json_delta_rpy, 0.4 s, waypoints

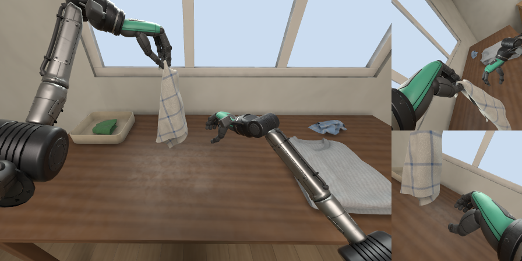R 604 -58 999, 22 43 -88, 91 22 34, 46, tips 15 16 124, 21 77 125, 4 78 125, -13 79 121, -28 81 109. L 631 93 1245, 16 -34 -92, -38 84 -38, 0, tips 15 -39 125, 21 -54 125, 4 -51 127, -13 -47 121, -28 -49 110. Base. Head 0 32. Camera 122 0 1366, 81 0 -59, 0 -100 0

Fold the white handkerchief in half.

{"right": {"position": {"x": 4.0, "y": 21.4, "z": -8.1}, "rotation": {"roll": 13.0, "pitch": 5.3, "yaw": 0.2}, "grip": 0.49, "thumb": {"thumb_x": 0.1, "thumb_y": -0.4, "thumb_z": 0.0}, "index": {"index_x": 0.0, "index_y": 0.0, "index_z": 0.4}, "middle": {"middle_x": 0.0, "middle_y": 0.2, "middle_z": 0.0}, "ring": {"ring_x": 0.0, "ring_y": -0.2, "ring_z": 0.0}, "little": {"little_x": 0.1, "little_y": -0.2, "little_z": 0.0}}, "left": {"position": {"x": -0.3, "y": -0.7, "z": 6.1}, "thumb": {"thumb_x": 1.5, "thumb_y": -17.8, "thumb_z": -6.6}, "index": {"index_x": -0.7, "index_y": 8.4, "index_z": -3.1}, "middle": {"middle_x": 0.1, "middle_y": 6.2, "middle_z": -3.1}, "ring": {"ring_x": 0.1, "ring_y": -0.2, "ring_z": -0.3}, "little": {"little_x": 0.1, "little_y": -0.8, "little_z": 0.0}}, "base": {"forward": 0.2, "left": 0.0, "turn_left": 0.0}}
